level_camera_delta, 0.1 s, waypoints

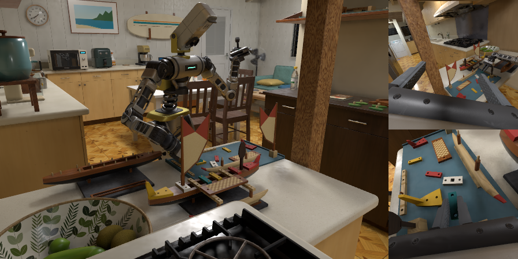R 4 473 1115, 71 62 33, 42 1 -91, 17. L 282 65 1700, 0 7 -100, -92 38 3, 110. Base. Camera 1276, 0 29 96, 100 0 0

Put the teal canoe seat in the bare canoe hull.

R442480489500522500483 L500500499 B500500500
